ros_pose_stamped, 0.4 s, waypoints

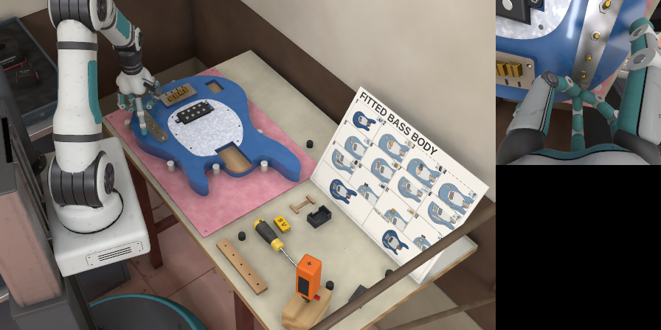R 254 464 62, 0 0 -100, -91 41 0, 3, tips 0 -9 133, 101 -33 138, 7 7 133, -7 7 133, -101 -33 139. Base. Camera 119 -973 1354, 21 64 -74, 94 -33 -2
pose: {position: {x: 0.2542, y: 0.4637, z: 0.0621}, orientation: {x: 0.543, y: -0.840, z: -0.001, w: 0.000}}
gripper: {position: 0.0033}
thumb: {thumb_x: 0.0000, thumb_y: -0.0091, thumb_z: 0.1332}
index: {index_x: 0.1010, index_y: -0.0328, index_z: 0.1381}
middle: {middle_x: 0.0068, middle_y: 0.0074, middle_z: 0.1330}
ring: {ring_x: -0.0069, ring_y: 0.0071, ring_z: 0.1328}
little: {little_x: -0.1010, little_y: -0.0329, little_z: 0.1387}
base: {forward: 0.0000, left: 0.0000, turn_left: 0.000}

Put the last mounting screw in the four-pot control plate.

pose: {position: {x: 0.2539, y: 0.4638, z: 0.0556}, orientation: {x: 0.543, y: -0.840, z: -0.001, w: 0.000}}
gripper: {position: 0.0005}
thumb: {thumb_x: 0.0000, thumb_y: -0.0069, thumb_z: 0.1321}
index: {index_x: 0.1006, index_y: -0.0329, index_z: 0.1383}
middle: {middle_x: 0.0046, middle_y: 0.0055, middle_z: 0.1311}
ring: {ring_x: -0.0047, ring_y: 0.0059, ring_z: 0.1310}
little: {little_x: -0.1003, little_y: -0.0328, little_z: 0.1388}
